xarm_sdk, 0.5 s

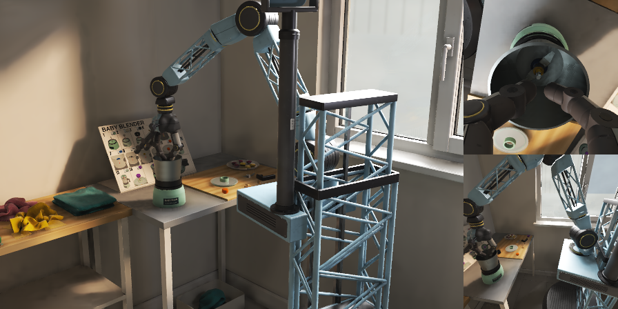R 603 292 197, 0 0 -100, 87 50 0, 8, tips 0 -17 176, 30 125 157, 0 14 178, -30 124 157. Base. Camera -1301 1128 776, 83 -49 -27, -51 -86 0
arm.set_servo_cartesian([603.0, 292.1, 196.8, -179.9, 0.3, 120.0])
arm.set_gripper_position(46)
arm.move_thumb(0.0, -17.1, 175.8)
arm.move_index(30.3, 124.7, 156.6)
arm.move_middle(0.0, 14.3, 177.9)
arm.move_ring(-30.3, 124.2, 157.5)
base.move(0.0, 0.0, 0.0)

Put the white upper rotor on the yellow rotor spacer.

arm.set_servo_cartesian([609.3, 264.5, 245.7, -179.9, 0.3, 120.0])
arm.set_gripper_position(47)
arm.move_thumb(0.0, -16.8, 175.5)
arm.move_index(30.3, 124.2, 157.2)
arm.move_middle(0.0, 14.7, 178.0)
arm.move_ring(-30.3, 124.6, 157.2)
